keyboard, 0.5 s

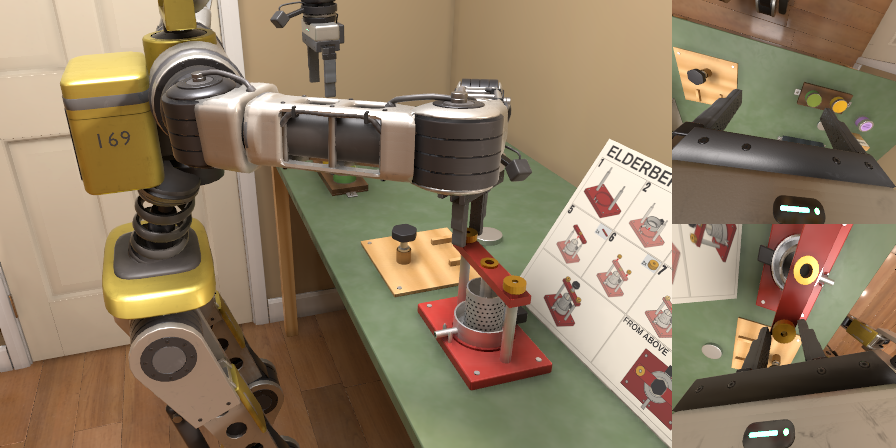R 192 462 844, 0 100 0, -68 0 -74, 38. L -37 323 1229, 0 100 0, -28 0 96, 110. Base. Camera 1417, -1 46 89, 100 3 0

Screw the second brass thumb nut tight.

R> q59
